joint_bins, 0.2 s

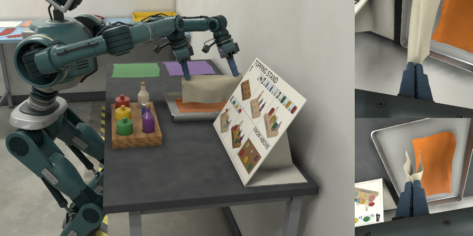R joints 109 10 -98 81 -82 78 51, 519 29 968, 24 11 -96, -34 94 2, 2. L joints 96 13 -85 43 88 -72 -133, 705 103 964, 40 -21 -89, -22 92 -32, 2. Torso joints 295. Base. Camera 704 -1425 1448, -14 90 -41, 99 15 1

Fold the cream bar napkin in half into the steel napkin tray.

128 128 128 128 128 128 128 7 128 128 128 127 128 128 128 6 128 129 120 125
